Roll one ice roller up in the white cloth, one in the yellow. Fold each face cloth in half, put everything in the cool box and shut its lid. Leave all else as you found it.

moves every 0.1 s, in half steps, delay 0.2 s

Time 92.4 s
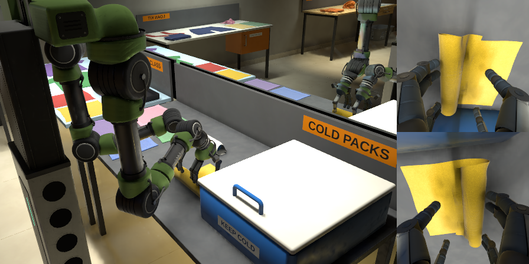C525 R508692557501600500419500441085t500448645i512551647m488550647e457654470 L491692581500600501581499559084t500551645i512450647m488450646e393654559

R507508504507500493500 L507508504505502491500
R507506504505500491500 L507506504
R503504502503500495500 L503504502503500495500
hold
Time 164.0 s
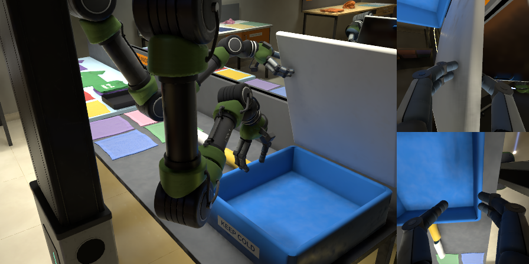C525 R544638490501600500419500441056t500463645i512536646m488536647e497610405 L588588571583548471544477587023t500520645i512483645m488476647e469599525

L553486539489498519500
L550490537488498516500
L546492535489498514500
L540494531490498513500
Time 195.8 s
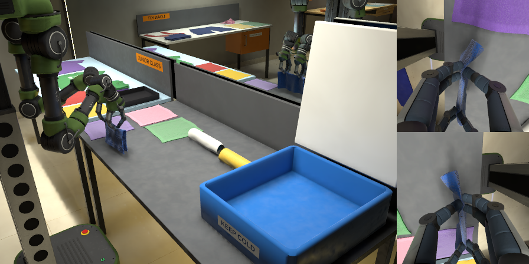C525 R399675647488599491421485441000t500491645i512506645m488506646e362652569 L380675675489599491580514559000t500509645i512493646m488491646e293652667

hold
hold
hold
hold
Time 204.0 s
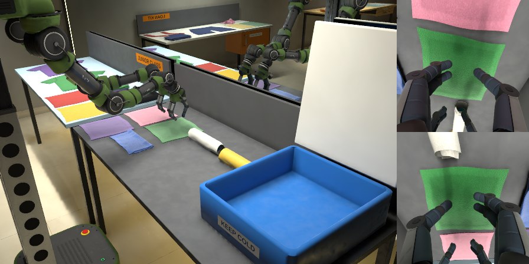C525 R472684699499600500420499441039t500471645i512528647m488527647e402633622 L454684729500600500580500559039t500529645i512472647m488472646e358630688

R498508496 L499510497
R498520496 L500520496
R497532493 L501532494
R497540493 L501538494
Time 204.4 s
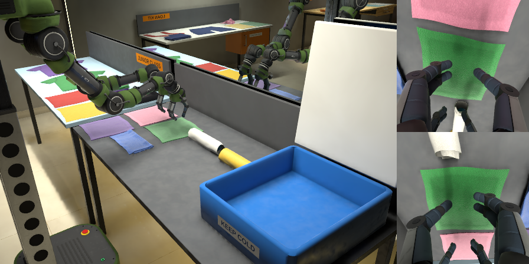C525 R472684699500600500420500441039t500471645i512528647m488527647e402633622 L454684728500600500580500559039t500529645i512472647m488472646e358630688

R498546492501502498500 L501546494
R498550492 L501550494
R497552493 L500552496
R498552496 L499552497
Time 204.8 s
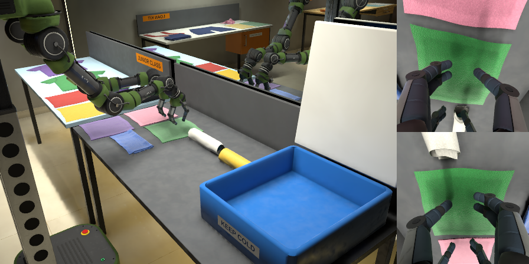C525 R472691698500600500419500441039t500471645i512528647m488527647e402634621 L455691728500600500580500559039t500529645i512472647m488472646e359630688

R498550496 L498550499
R498548499 L497548498
R498542499 L497542498
R498534499 L497536498
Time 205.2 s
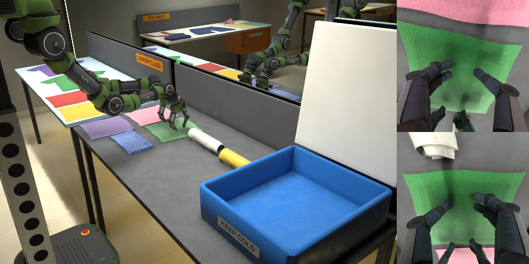C525 R472700698500600500419500441039t500471645i512528647m488527647e402634621 L455700727500600500580500559039t500529645i512472647m488472646e360629688

R498522499
L498510499
hold
hold
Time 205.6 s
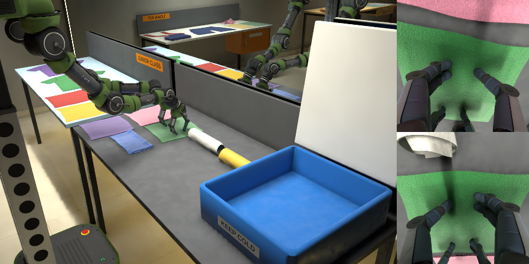C525 R472705698500600500419500441039t500471645i512528647m488527647e402633622 L455705727500600500580500559039t500529645i512472647m488472646e361627689

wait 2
R497500498 L497500498
R497504498 L497504498
R497506498 L497506498
R498506499 L498506499
Rm500501500 L498506499
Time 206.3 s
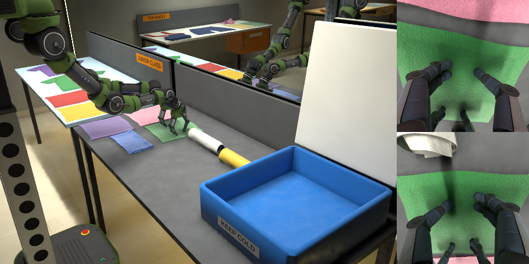C525 R472706698500600500419500441039t500471645i512528647m488527647e402633622 L455706727500600500580500559039t500529645i512472647m488472646e361627689

hold
hold
hold
Rt500504500i500496500m500496500 Lt500496500i500504500m500504500
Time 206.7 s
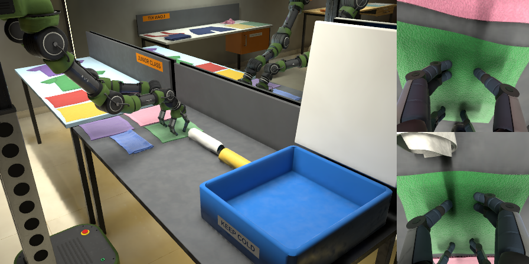C525 R472706698500600501419500441039t500471645i512528646m488527646e403633622 L455706727500600500580500559039t500529645i512472646m488472646e362626689

R497506498t500505500i500495500
Rm500495500 Lt500495500
Rt500505500i500495500m500495500 Lt500496500i500504500m500504500
Rt500505500i500496500 Lt500496500i500504500m500504500
Ri500496500m500496500 Lt500496500i500504500
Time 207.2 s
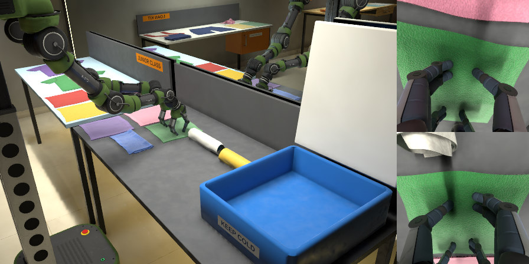C525 R472706698500600501419500441032t500475645i512524646m488525646e403633622 L455706727500600500580500559033t500525645i512475646m488475646e362626689

Rt500505500i500496500m500496500 Lt500496500i500504500m500504500
Rt500504500i500496500m500496500 Lt500496500i500504500
Rt500504500i500496500 Lt500496500m500504500
Rt500504500i500496500m500496500 L496506500t500496501i500504501m500503501
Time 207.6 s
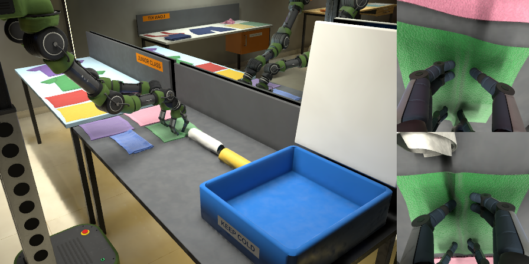C525 R472706698500600501419501441023t500480645i512520646m488520646e403633622 L455706727500600500580500559025t500521645i512478646m488478646e362626689

Rt500504501i500496501m500497501 Lt500496501m500503501
Rt500504501i500496501m500497501 Lt500495500i500504501m500504501
R499506497t500505500i500496500m500496500 Lt500494499i500505500m500504500
Rt500506500i500495500m500495500 Lt500494500i500505500m500505500
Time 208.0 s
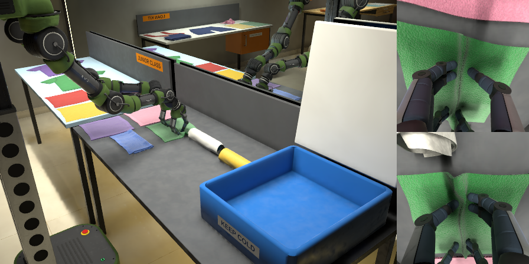C525 R472706698500600501419501441015t500484645i512516646m488516646e403633622 L455706727500600500580500559018t500517646i512482647m488482646e362626689

Rt500506500i500495500m500495500 Lt500495500i500505500m500505500
Rt500505500i500495500 Lt500495500i500505500
Rt500506499i500495500m500495500 Lt500494500i500505500m500505500
R498506496t500501499i500494500m500495500 L494506499t500494499i500506500m500505500
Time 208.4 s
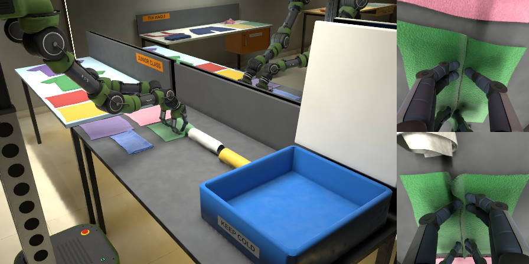C525 R472706698500600501419501441006t500490646i512512647m488512646e403632622 L455706727500600500580500559008t500511646i512486647m488486646e362626689

Ri500498500m500494500 Lt500498499i500506500m500505500
Rt500507497i500495498m500495498 Li500504499m500506499
Rt500518492i500488494m500489494 Li500501499m500507499
Rt500526486i500482491m500483491 Li500501499m500507499
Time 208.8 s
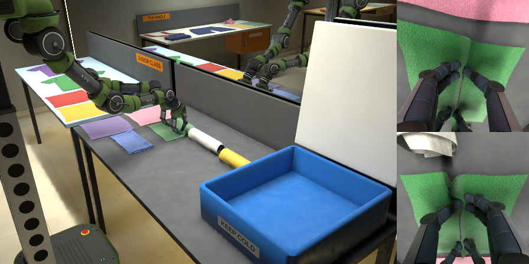C525 R472706698500600501419501441004t500489646i512510648m488510647e403632622 L455706727500600500580500559004t500510647i512488648m488489647e362626689

R498504496t500527484i500480490m500481490 Lt500493497i500505498m500504498
R498504496 L496506500t500484492i500513495m500511494
Lt500476487i500519492m500517491
R498506496 Lt500474484i500520490m500520490
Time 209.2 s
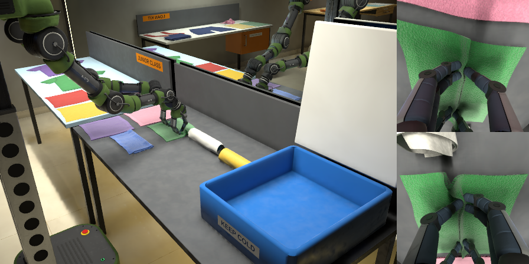C525 R472706698500600501419501441001t500492646i512509647m488509646e403632622 L455706727500600500580500559003t500511646i512489647m488491647e362626689

Lt500475486
Lt500476486i500518491
L496506500
R498506496
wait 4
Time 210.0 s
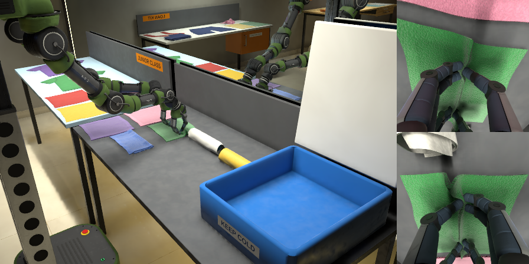C525 R472706698500600501419501441000t500492645i512509647m488509646e403633622 L455706727500600500580500559000t500508645i512492646m488492646e362626689

R498508496
hold
R498506496
hold
hold
L494508499
L494506499
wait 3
R496494495497498501500 L494494499
R494482494 L492480498501500503500
R493468493m500482491 L490466496
R491456492497500501500 L490452494501500503500
R489446491 L486446492499500502500
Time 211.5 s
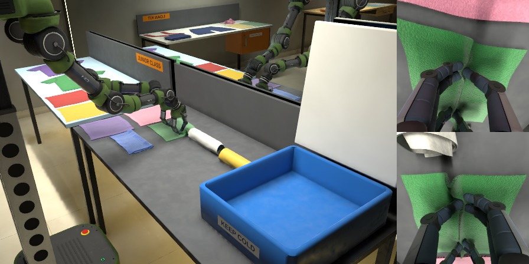C525 R472705698500600500419500441000t500492645i512509647m488509646e403633622 L455706727500600500580500559000t500508645i512492646m488492646e362627689

R486444489498500503500 L483444490498500503500
R482442487 L480440487498500503500
R479440485497500505500 L476438485497500505500
R474438482495500504500 L469436481497500505500
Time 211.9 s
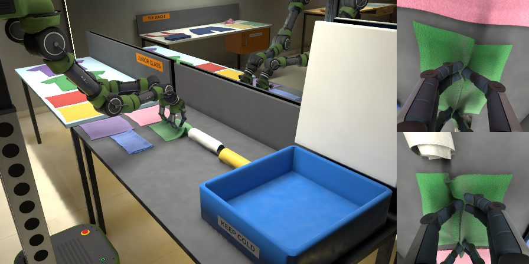C525 R470698697500600499419499441000t500492645i512509647m488509646e401635620 L453698726499600500580501559000t500508645i512492646m488492646e358630687

R467436477495498504500 L464434475497500505500
R460438473495498504500 L457438471497500505500
R457442471497500505500 L453442469497500505500
R453454469496500507500 L450454467496500507500
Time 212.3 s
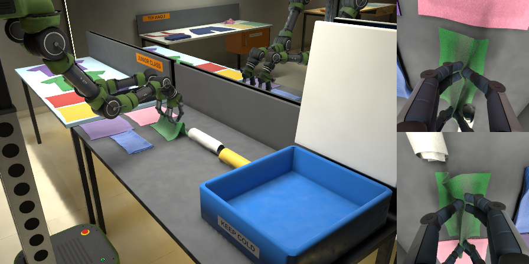C525 R467689694497600497420496441000t500492645i512509647m488509646e399637618 L449688723496600498580504559000t500508645i512492646m488492646e355633686

R453462469496500507500 L448464466496500507500
R451470465494500506500 L446472465496500507500
R449474464494500506500 L445476464496500507500
R447478463494500506500 L445478464496500507500
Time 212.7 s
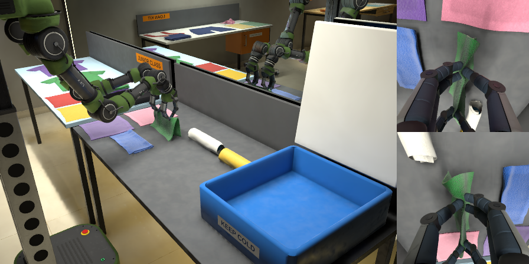C525 R460680690495600496420493441000t500492645i512509647m488509646e395640615 L442680718494600496580507559000t500508645i512492646m488492646e350637683

R446480465496500507500 L443480463494500506500
R446484465496500507500 L443482463494500506500
R447486463496500507500 L443486463496500507500
R449490464494500506500 L446490465496500507500
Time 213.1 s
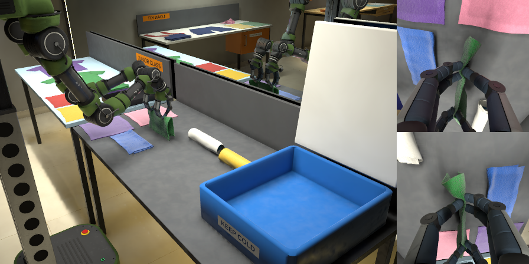C525 R452677684492599493420489441000t500492645i512510647m488509646e391643611 L433677713491599494580511559000t500508645i512492646m488492646e344641681

R451492465494500506500 L450492467496500507500
R455494470494500506500 L453496469496500507500
R462496474 L459496475
R474498482497500505500 L469498481498500503500
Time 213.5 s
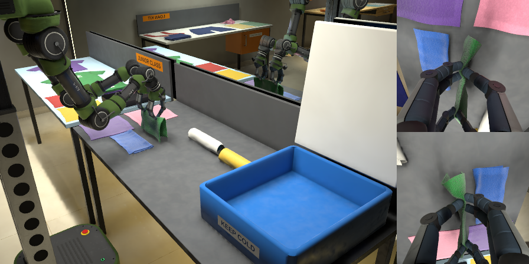C525 R444675679489599491421485441000t500492645i512510647m488509646e387645607 L425675707488599492580515559000t500507645i512492646m488492646e338644678

hold
R494498494499500502500
hold
hold
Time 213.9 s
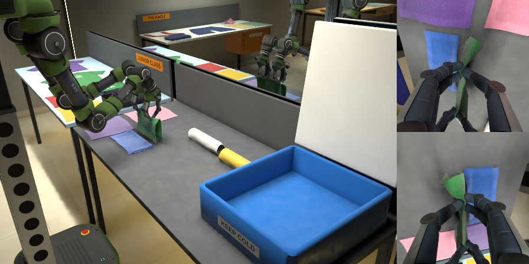C525 R439675675486598489421483441000t500492645i512510647m488509646e385646605 L419674703486599490579517558000t500507645i512492646m488492646e335646677

hold
hold
hold
hold
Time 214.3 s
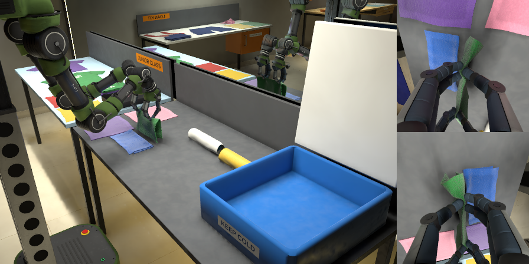C525 R439675675486598489421482441000t500492645i512510647m488509646e385646605 L419675703486598490579517558000t500507645i512492646m488492646e335646677

hold
hold
hold
hold
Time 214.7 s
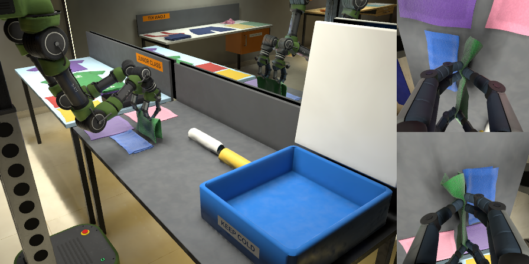C525 R439675675486598489421482441000t500492645i512510647m488509646e385646605 L419675703486598490579517558000t500507645i512492646m488492646e335646677

hold
hold
hold
hold
hold
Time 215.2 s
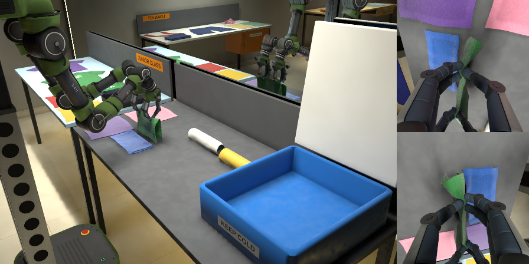C525 R439675675486598489421482441000t500492645i512510647m488509646e385646605 L419675703486598490579517558000t500507645i512492646m488492646e335646677

hold
hold
R505500503498500503500 L504500505498500503500
R510502506496500507500 L509502508494500506500
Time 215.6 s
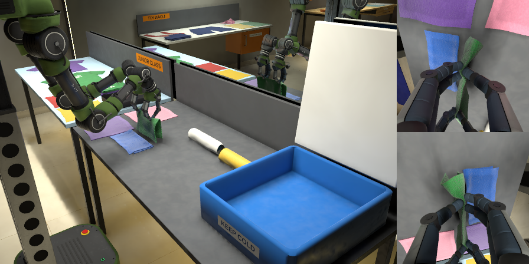C525 R439675675486598489421482441000t500492645i512510647m488509646e385646605 L419675703486598490579517558000t500507645i512492646m488492646e335646677

R518504513495500509500 L518504513492498509500
R521508515494502510500 L520508517492498509500
R525512517494502510500 L524510519492498509500
R525514517493500512500 L524514519492500509500
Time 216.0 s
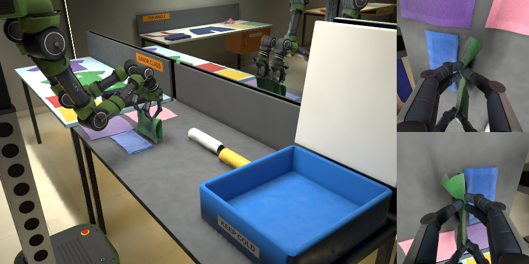C525 R440675676483598487422478442000t500492645i512510647m488509646e387645607 L421675705482598487579522558000t500507645i512492646m488492646e337644678

R525520517492500509500 L524520519492500509500
R526526518492500509500 L525524520492500509500
R528532519493500507500 L525532520494500510500
R528536519495500509500 L527536521495500509500
